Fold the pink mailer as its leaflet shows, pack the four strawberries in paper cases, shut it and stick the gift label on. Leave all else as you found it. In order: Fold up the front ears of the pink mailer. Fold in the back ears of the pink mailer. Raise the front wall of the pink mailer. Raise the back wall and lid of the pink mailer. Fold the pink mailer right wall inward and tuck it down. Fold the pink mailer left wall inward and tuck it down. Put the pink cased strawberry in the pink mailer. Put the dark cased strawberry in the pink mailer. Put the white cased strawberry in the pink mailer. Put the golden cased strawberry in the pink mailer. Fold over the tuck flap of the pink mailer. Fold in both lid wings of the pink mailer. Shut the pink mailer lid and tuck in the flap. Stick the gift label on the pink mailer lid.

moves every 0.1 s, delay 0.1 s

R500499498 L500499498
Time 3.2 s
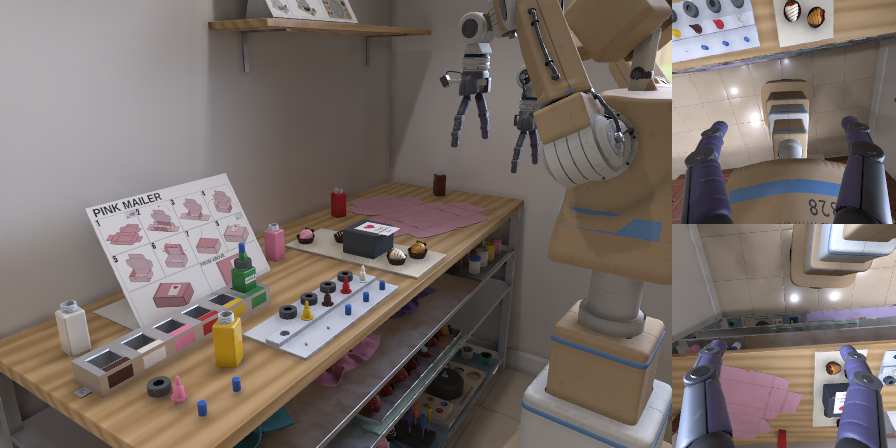C519 R632580610500600500435500424126t500426646i500574647e685498614 L579552552500600500564500576126t500575646i500426647e585483490

Lt500502499i500498499
Lt500510494i500490495
Lt500519488i500480489
Lt500523483i500476484
Lt500518485i500481486
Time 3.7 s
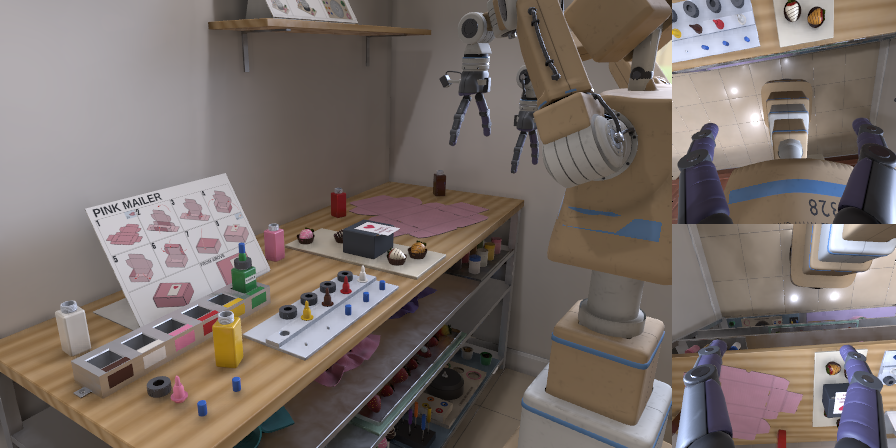C519 R632580610500600500435500424126t500426646i500574647e685498614 L579552552500600500564500576126t500593635i500409637e585483490

Lt500509491
Lt500503497
hold
Rt500501500i500499500 Lt500499501i500501500
R498500497500495500500t500512500i500488500 L497504495501495500500t500488510i500513508
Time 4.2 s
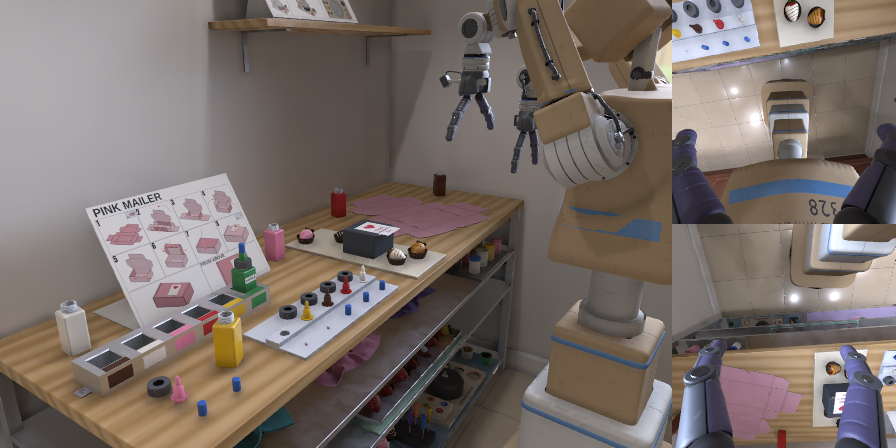C519 R632580610500600500435500424126t500426646i500573647e685498614 L579552552500600500564500576126t500601627i500401631e585483490

R494503495501487501500 L491512490501487500500i500513509
R490506493501482501500t500510499i500490499 L486517486501482499500t500487510i500512508
R489507492501480501500t500507499i500490499 L485519485501480499500t500488509i500511508
R489507492501480501500t500506500i500489500 L485520486501480499500t500489508i500514508
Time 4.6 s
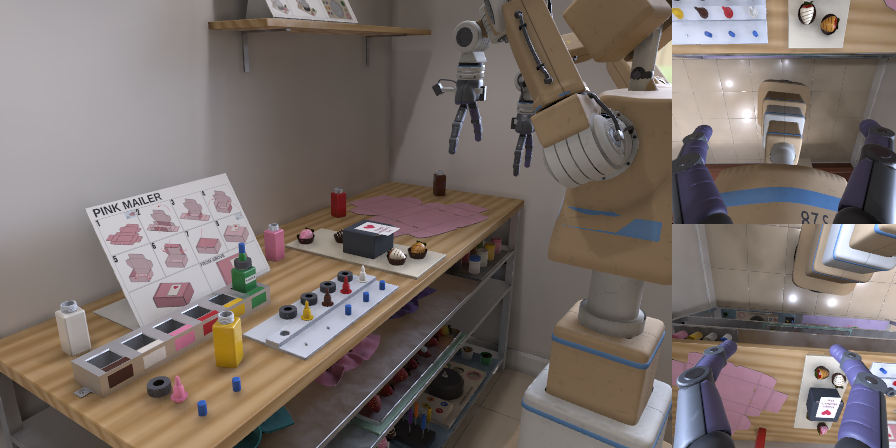C519 R628583608499600501454500411103t500440646i500559647e681498614 L574559548501600501546499589126t500586639i500415640e575484487

R490507492501480501500t500506500i500488500 L486520486501481500500t500489507i500514506
R490507493501481501500t500506500i500488500 L487518486500481500500t500489504i500514504
R490506493501480501500t500507500i500488500 L487519486500480499500t500490502i500510502
R490506493501481501500t500508500i500488500e488500497 L486519486501480499500i500513500
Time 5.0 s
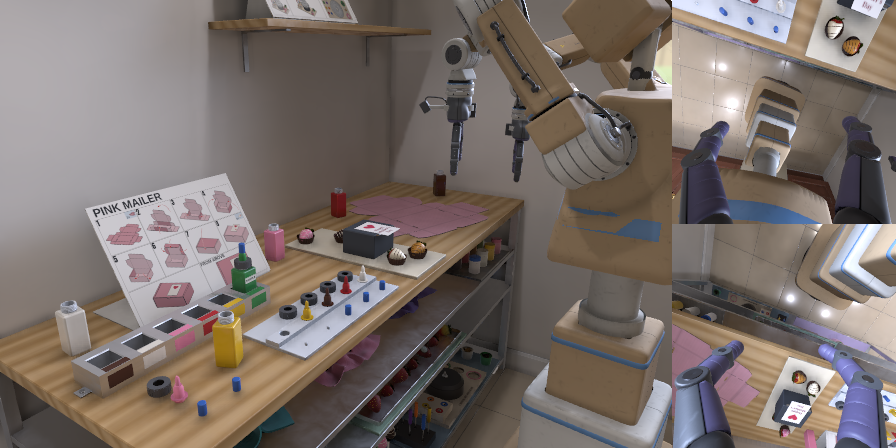C519 R624586606498600502481501402080t500448646i500545647e677499614 L568568543501600502519498598123t500571646i500431647e564488484

R489506493500481501500t500508500i500488500e488500497 L485519486501481500500t500496500i500512500
R489506493500481501500t500508500i500488500 L486518486501481500500t500494500i500511500
R490507493501480501500t500508500i500488500 L486519486501481500500t500490500i500512500
R490507492501480501500t500508500i500488500 L486519486501480499500t500490500i500512500
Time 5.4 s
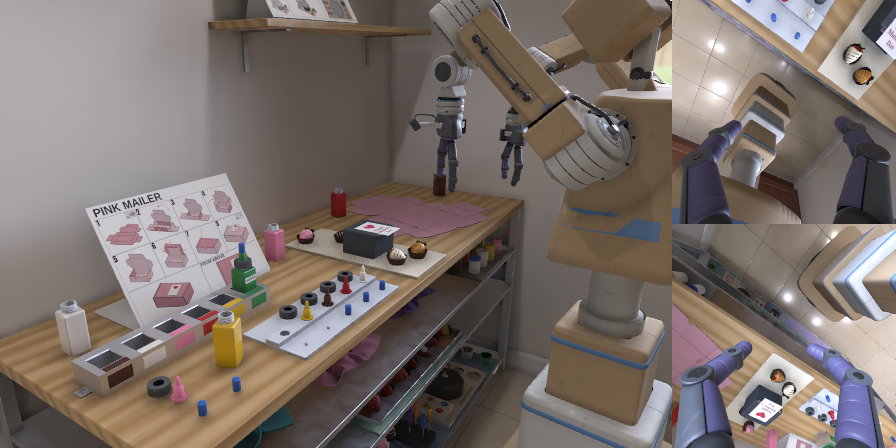C519 R619590603496600501509502400056t500458646i500531647e672499613 L562576538501600504491496600101t500563646i500446647e554493480

R490507492501480501500t500512500i500488500 L486519486501480499500t500491500i500512500
R489507493501480501500t500512500i500488500 L486519486501480499500t500493500i500512500
R490507493501480501500t500512500i500489500 L486519486501481500500t500493500i500512500
R490506493500480501500t500512500i500495500 L486519486501480500500t500492500i500512500
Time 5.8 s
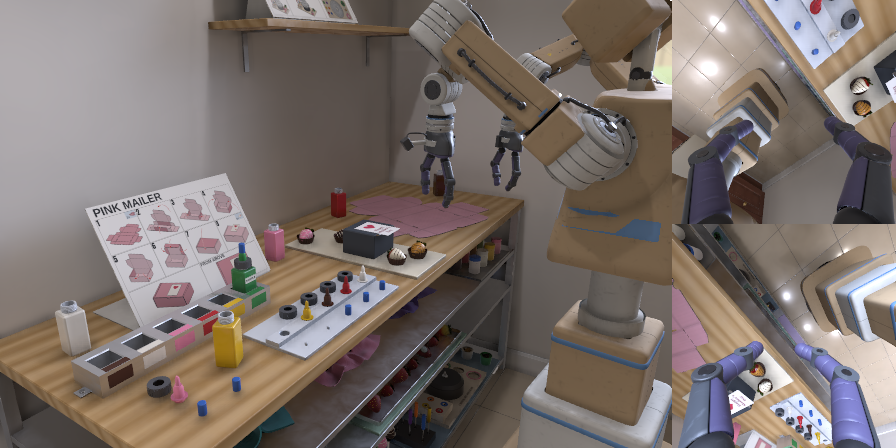C519 R614593601495600501537503407028t500472646i500517647e667501612 L556584533501600506463495593075t500552646i500460647e546498476

R490506493500481501500t500512500i500496500 L486519487500480500500t500491500i500512500
R490507493501481502500t500512500e488502496 L486519487500481499500t500490500i500512500
R490507494501481502500t500507497i500485494 L486519486501481499500t500491500i500512500
R490507493501480501500t500504500i500499500 L486519486501480500500t500489500i500512500e488512491
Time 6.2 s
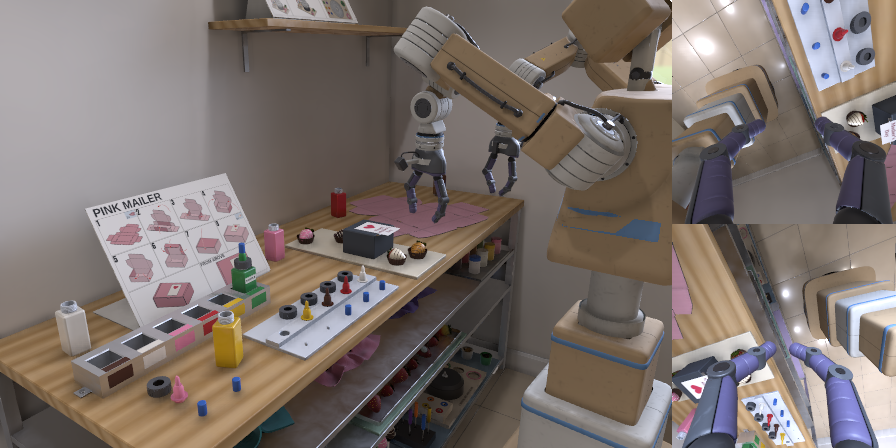C519 R610597598493600500562504421008t500486645i500511646e663502611 L549593527500600506438495579050t500541646i500474647e540504472

R490506493501480501500t500508497i500489495 L487519487501481500500t500488500i500512500e490511492
R493505495500485501500t500514494i500483491 L491514490501486500500t500488500i500506500
Rt500499501i500505502 L496506494500493500500t500487500i500506500
Lt500487500i500504500
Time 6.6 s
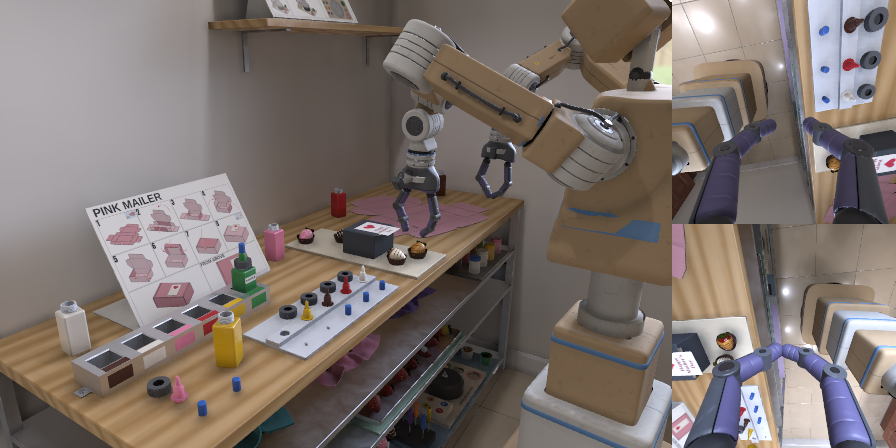C519 R606599596493600499576505436000t500491644i500504643e659503610 L545599523499600507424495564025t500526647i500484647e537507469

L501498500500500500500t500487500
Lt500495498i500509497
Lt500488494i500520490
L501499499t500498500i500499500
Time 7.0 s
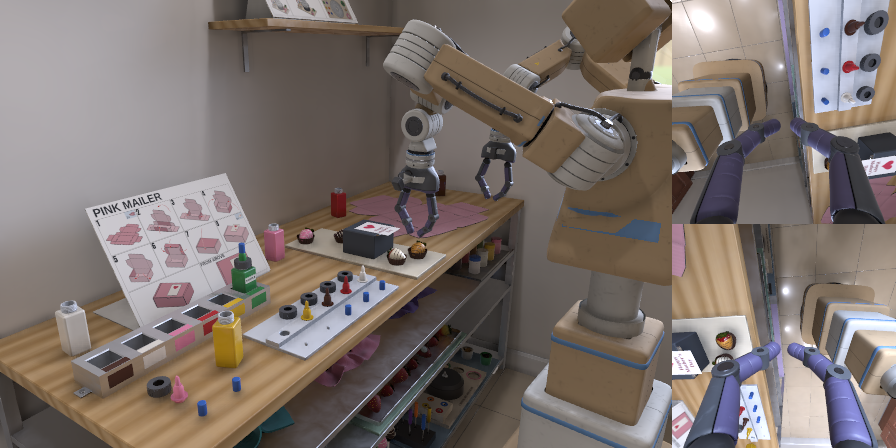C519 R607599596492600499576505435008t500488646i500512647e660503610 L545599524499600507424495564002t500513644i500495644e537507469

R501497498 L502498498
hold
hold
hold
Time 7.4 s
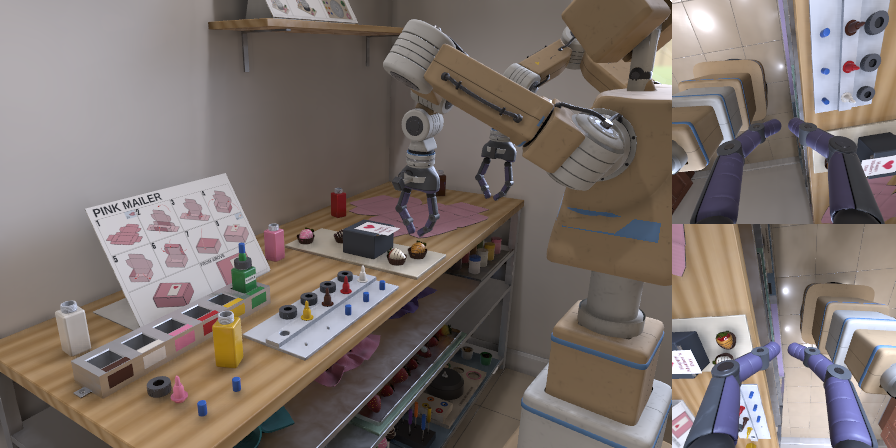C519 R607599596492600499576505435008t500488646i500512647e660502610 L545599523499600507424495564008t500513646i500488646e537507468

hold
R501496499e498504504 L501496500e496504502
R501489499e499507511 L501488500e491507501
R501481500e499507515 L501480500e489506501
R502476499e498504514 L501475499e490502501
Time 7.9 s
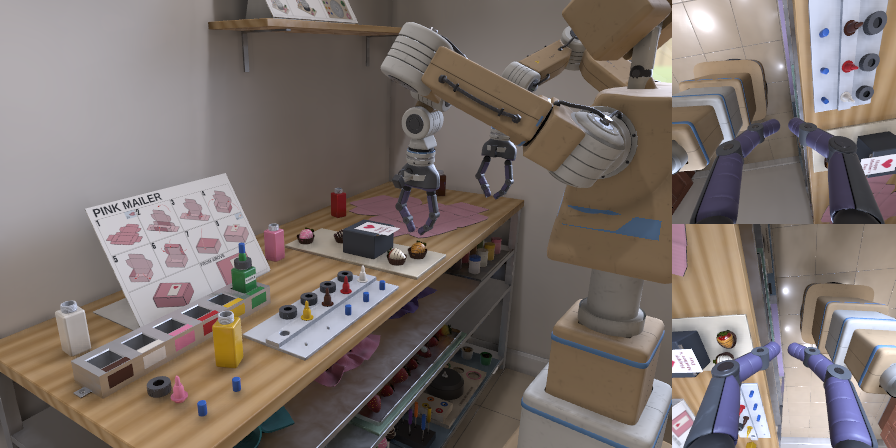C519 R607596596492600499576505435008t500488646i500512647e660504614 L545596524499600507424495564009t500513646i500488646e534509468

R501474499e497502511 L501474499e492499503
R501476499e496502509 L501476499e493499504
R501481499e494505508 L501482499e495500505
Re494511506 L501492499
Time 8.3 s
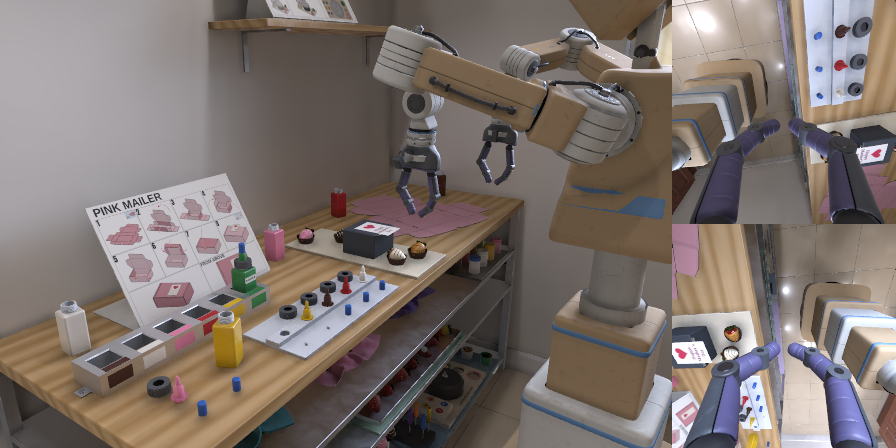C519 R607586596492600499576505435008t500488646i500512647e659505619 L545586524499600507424495564009t500513646i500488646e531508469

R501497499
hold
hold
hold
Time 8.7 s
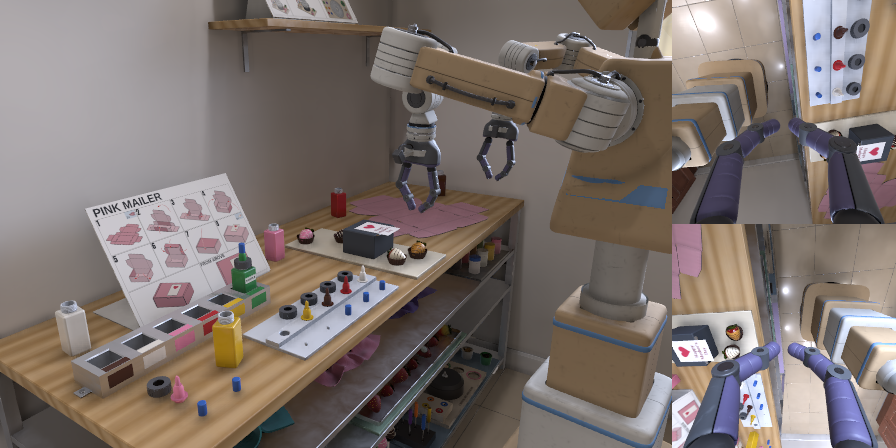C519 R607585596492600499576505435008t500488646i500512647e659507619 L545585524499600507424495564009t500513646i500488646e531508469

hold
B501497500
B504491501
B507483502
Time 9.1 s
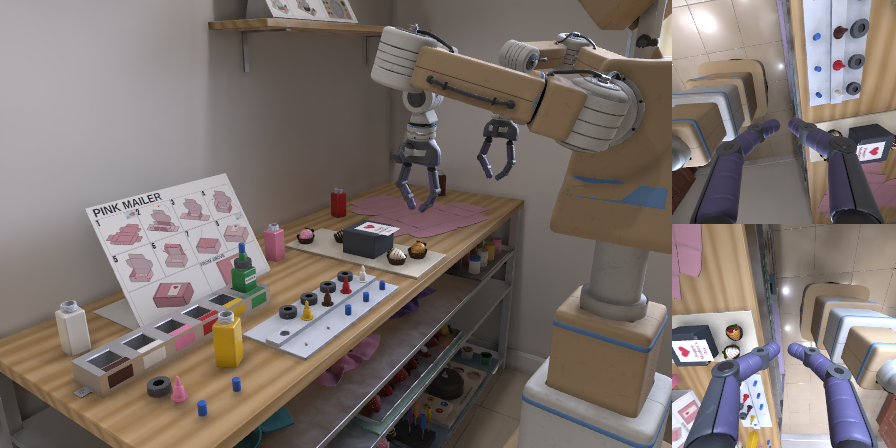C519 R607584596493600499576505435008t500488646i500512647e659507621 L545585524499600507424495564009t500513646i500488646e531508470

B510475503
L503498502 B512468503
B515462504
B518455504
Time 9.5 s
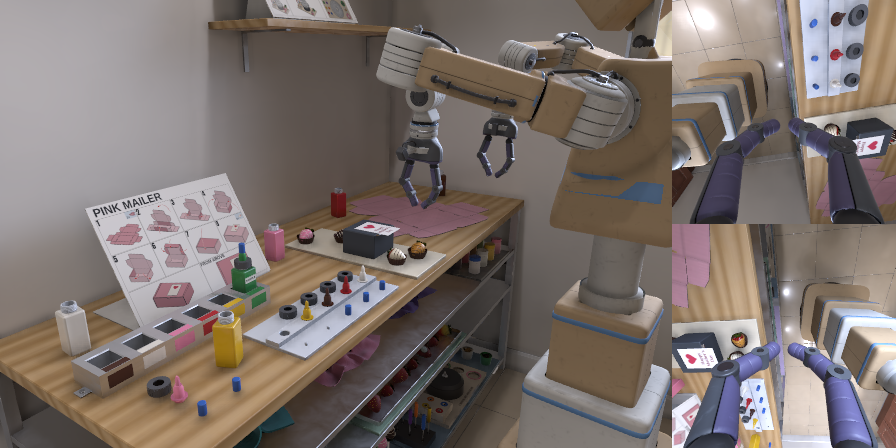C519 R610585608493600499577505436008t500488646i500512647e662507634 L549585535499600507423495564009t500513646i500488646e536508482

B520449505
B522444506
B524440506
B526437506
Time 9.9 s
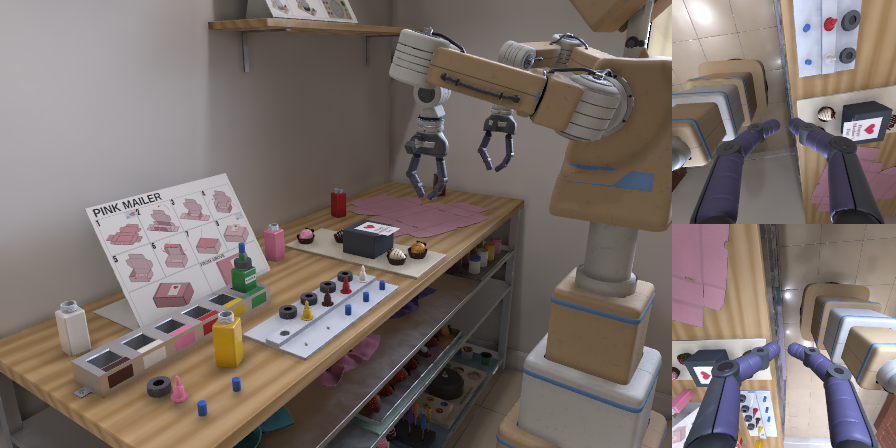C519 R615584629493600499578505437008t500488646i500512647e668507657 L556585555499600507422495563009t500513646i500488646e544508504

B526435507
B528430507
B527431507
B528431507
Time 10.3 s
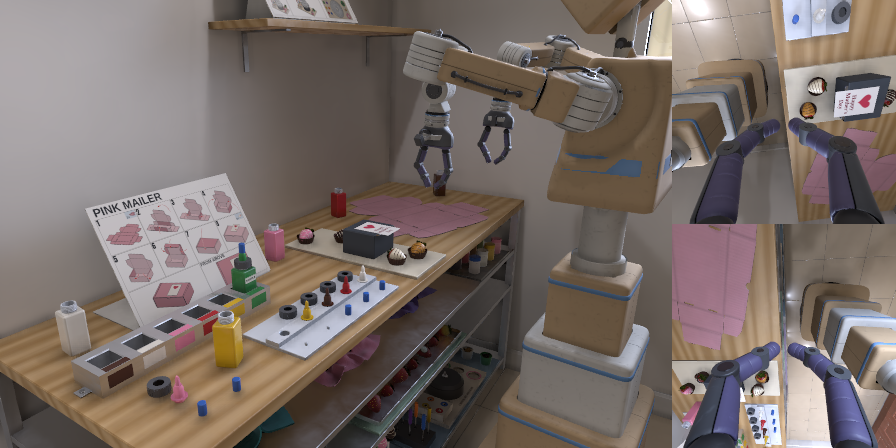C519 R622585657493600499579505439008t500488646i500512647e674507686 L564585582499600507421495561009t500513646i500488646e553508530

B527432507
B527432507
B526434507
B525437506
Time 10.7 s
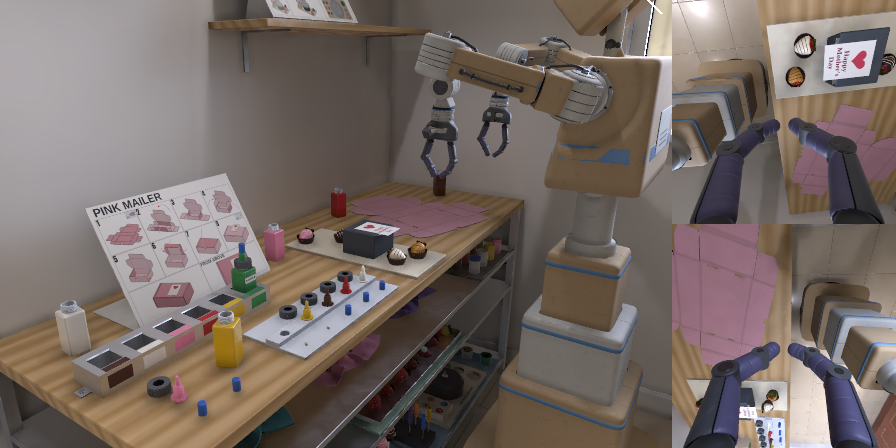C519 R629585685493600498580505440008t500488646i500512647e680507716 L572585609499600507420495559009t500513646i500488646e562508557

B523442506
B521447505
B519452505
B517457504
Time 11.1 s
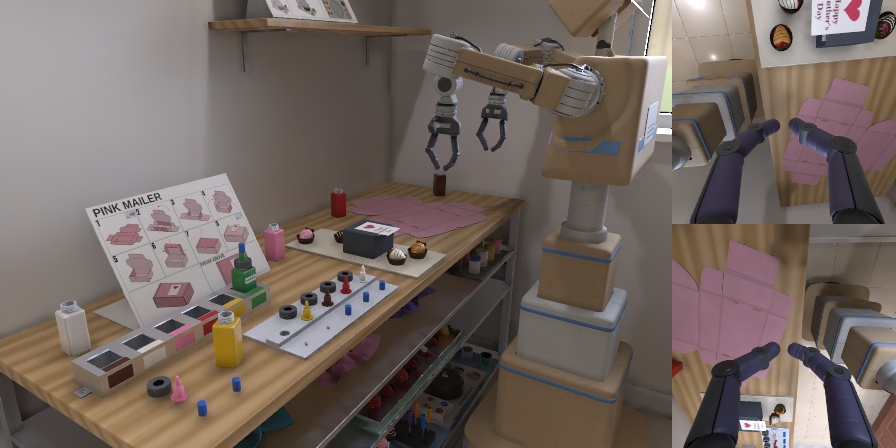C519 R634585710493600498581505442008t500488646i500512647e684507739 L578585632499600507419495558009t500513646i500488646e569508578

B515464504
B511471503
B508478502
B506485502
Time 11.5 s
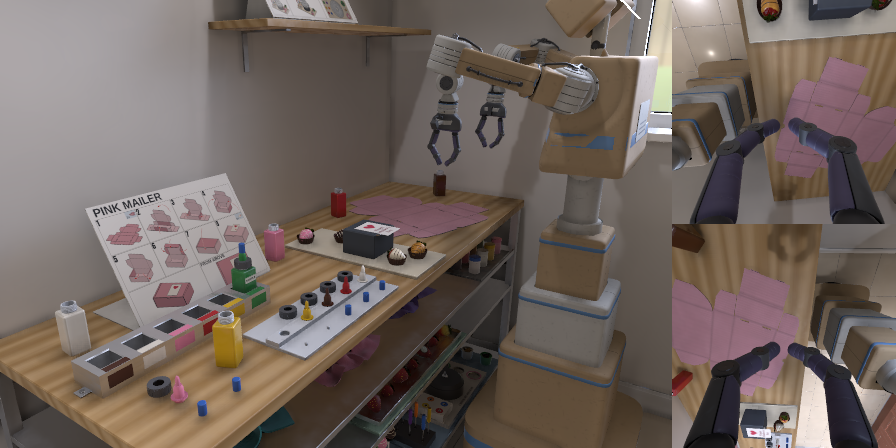C519 R636585724493600498582505442008t500488646i500512647e686507752 L582585646499600507418495557009t500513646i500488646e573508591

B503493501
hold
hold
hold
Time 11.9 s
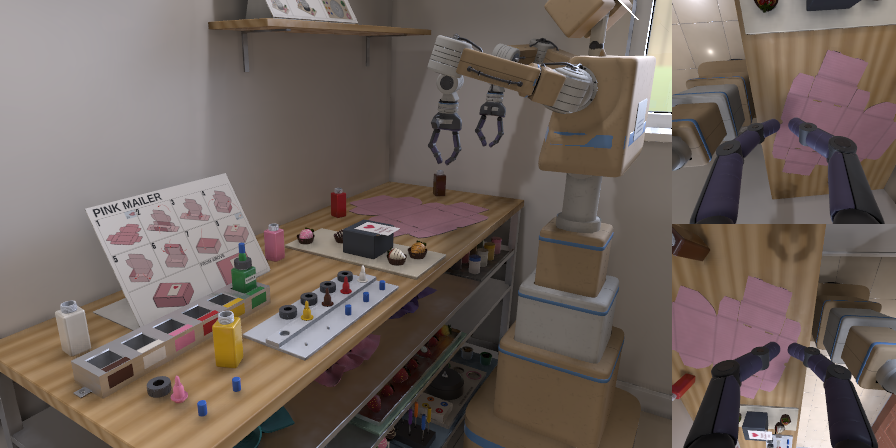C519 R637585726493600498582505443008t500488646i500512647e686507754 L582585649499600507418495557009t500513646i500488646e573508593

hold
hold
R501508497504501499500e489498493 L496508501500502501500e501501503
R500517494508503497500e479496485 L492517502499503501500e501501506
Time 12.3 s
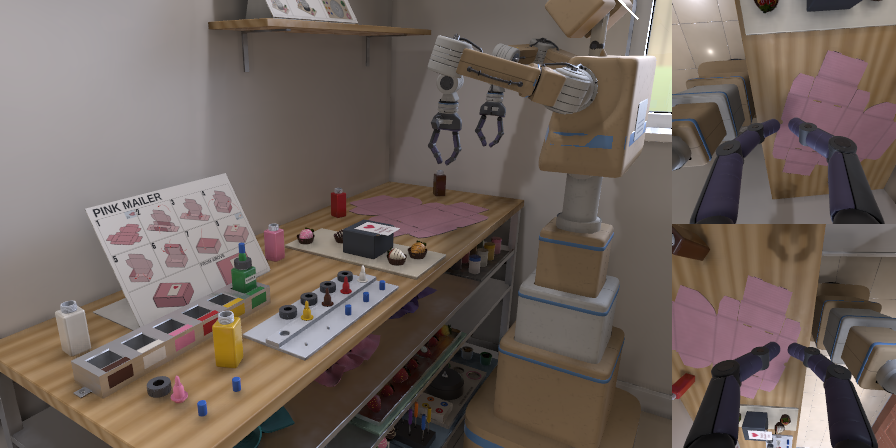C519 R637585727493600499582505442008t500488646i500512647e685506754 L582585649499600507418495557009t500513646i500488646e573508593

R499522492510503496500e473496479 L489522503499504501500e501503509
R499523493509504497500e474497479 L488523503499504502500e500508509
R500531492506505501500e480503485 L484532505499506503500e499516512
R500540491502506505500e486515494 L480540507499507503500
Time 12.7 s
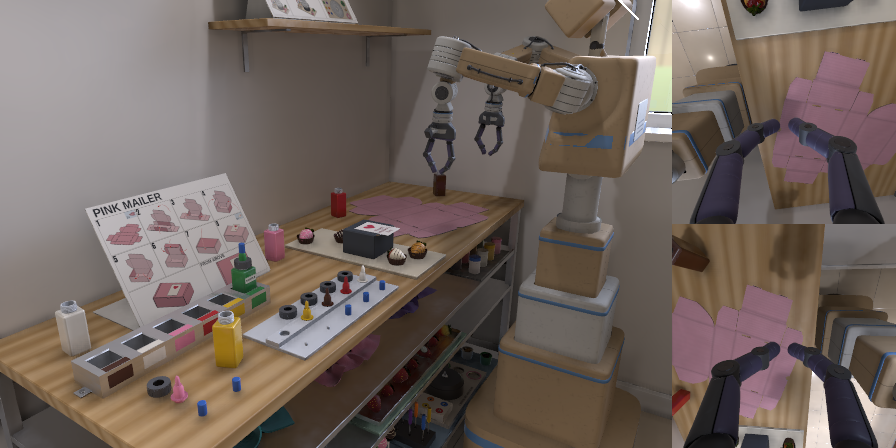C519 R636595724498599512579509439008t500487646i500512647e675505746 L577595650497600505422494562009t500513646i500488646e573511597

R501545491500506507500 L478545508498508504500
R501544491499506508500 L477544508498508504500
R501545490499506508500 L478544508498508504500
R501545490498506509500 L478545508499508504500
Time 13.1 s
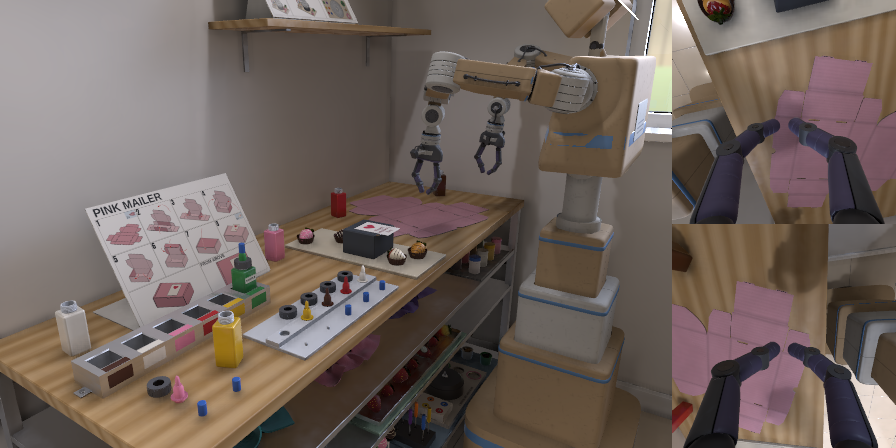C519 R636614721489599513572516433008t500487646i500512647e671518746 L567614653494600502430494571009t500513646i500488646e574522604

R501544491498506509500 L478545508499508504500
R501541492498506509500 L479542508499508504500
R501526495498504506500 L487526505
R501509497 L496509501500502501500
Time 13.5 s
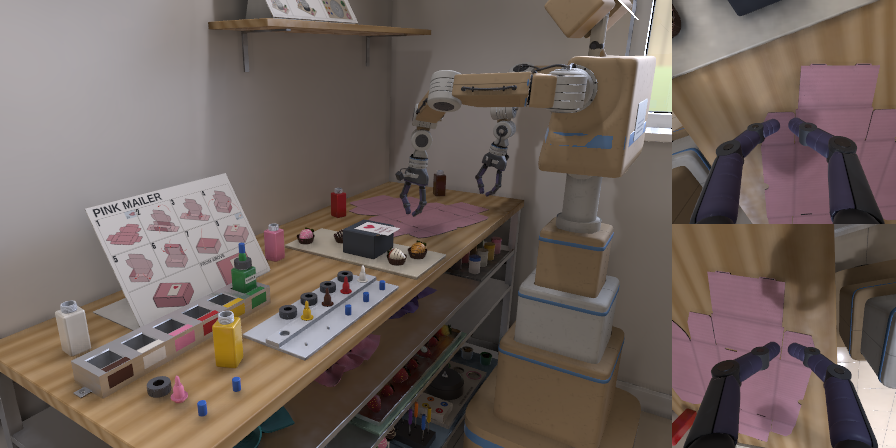C519 R635632717479597511564522426008t500487646i500512647e671533747 L558632657489599500438493578009t500513646i500488646e577533612

R501499499500500501500
hold
R501501499 L501501500
R501512498 L503512500
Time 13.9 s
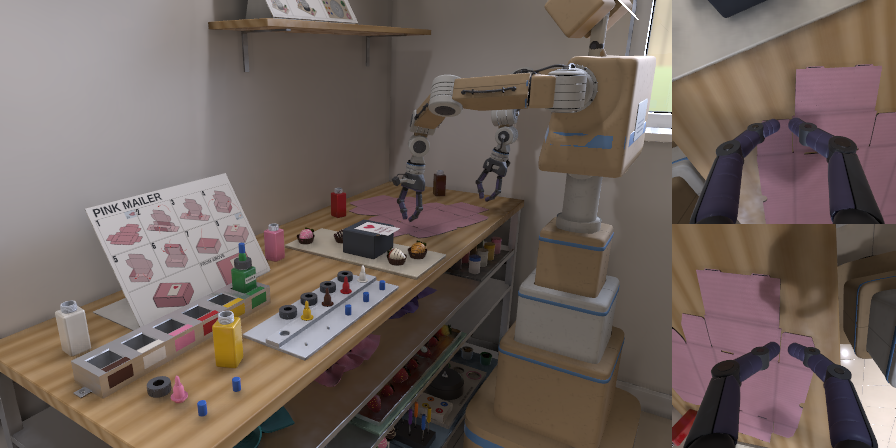C519 R635633717478597511563523426008t500487646i500512647e672533747 L557633657489599501439493579009t500513646i500488646e577534612

R502525498500500499500 L506525500
R502531498496499502500 L507532500501500500500
R502529499492499505500 L506530500
R503520500493500505500 L505521500
